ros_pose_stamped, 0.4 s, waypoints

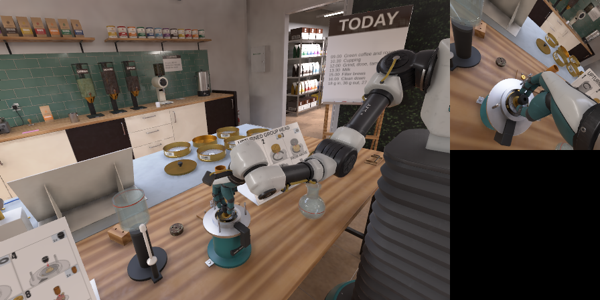R 541 -424 975, 0 0 -100, -12 -99 0, 27, tips 15 26 124, 24 67 125, 6 68 125, -10 41 61, -22 40 55. Base. Camera 861 6 1380, -57 -73 -37, -77 64 -7
pose: {position: {x: 0.5409, y: -0.4243, z: 0.9752}, orientation: {x: -0.998, y: 0.062, z: -0.001, w: 0.002}}
gripper: {position: 0.0269}
thumb: {thumb_x: 0.0149, thumb_y: 0.0255, thumb_z: 0.1244}
index: {index_x: 0.0242, index_y: 0.0672, index_z: 0.1254}
middle: {middle_x: 0.0061, middle_y: 0.0676, middle_z: 0.1252}
ring: {ring_x: -0.0099, ring_y: 0.0410, ring_z: 0.0614}
little: {little_x: -0.0216, little_y: 0.0397, little_z: 0.0554}
base: {forward: 0.0000, left: 0.0000, turn_left: 0.000}

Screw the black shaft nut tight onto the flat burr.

pose: {position: {x: 0.5409, y: -0.4241, z: 0.9752}, orientation: {x: -0.997, y: -0.071, z: 0.000, w: 0.003}}
gripper: {position: 0.0266}
thumb: {thumb_x: 0.0151, thumb_y: 0.0255, thumb_z: 0.1245}
index: {index_x: 0.0241, index_y: 0.0670, index_z: 0.1255}
middle: {middle_x: 0.0062, middle_y: 0.0675, middle_z: 0.1252}
ring: {ring_x: -0.0099, ring_y: 0.0399, ring_z: 0.0650}
little: {little_x: -0.0206, little_y: 0.0387, little_z: 0.0594}
base: {forward: -0.0001, left: 0.0000, turn_left: 0.000}
